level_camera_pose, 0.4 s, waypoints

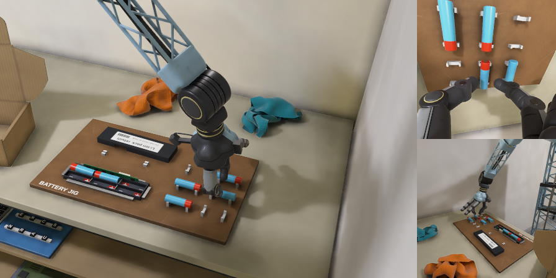R 63 766 837, 18 97 15, 29 -20 93, 26, tips 0 -26 175, 30 125 157, 0 24 178, -30 125 157. Camera 839, 3 61 80, 100 -4 0
R516691459518597515529480593026t500500500i500500500m500500500r500500500

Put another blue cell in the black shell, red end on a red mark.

R517699460517598514532481593027t500499500
